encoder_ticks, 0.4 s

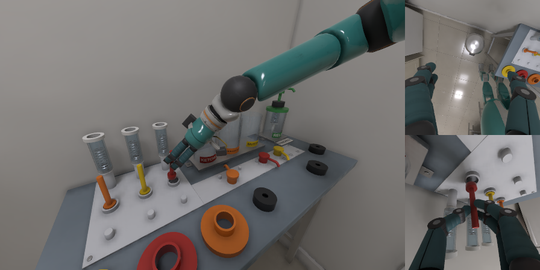R joints 54 83 -70 125 39 -31 -45, 453 -227 84, 54 39 -74, -58 81 0, 3, tips 0 -10 145, 12 11 147, -12 9 146. L joints 116 74 -86 88 -68 98 -51, 490 290 369, 0 0 -100, 0 -100 0, 126, tips 0 75 145, 12 -74 147, -12 -74 147. Torso joints 473. Base. Head -45 24. Camera 174 -65 295, 65 -64 -41, -70 -71 0
2659,2989,1248,3470,2492,1695,1540,3,0,-10,145,12,11,147,-12,9,146,3371,2895,1072,3049,1275,3158,1463,126,0,75,145,12,-74,147,-12,-74,147,473,0,0,2048,1540,2320

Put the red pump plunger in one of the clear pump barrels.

2836,3060,1216,3488,2811,1642,1361,0,0,-3,141,12,4,144,-12,5,145,3370,2895,1072,3049,1275,3158,1463,126,0,75,145,12,-74,147,-12,-74,147,473,0,0,2048,1541,2321
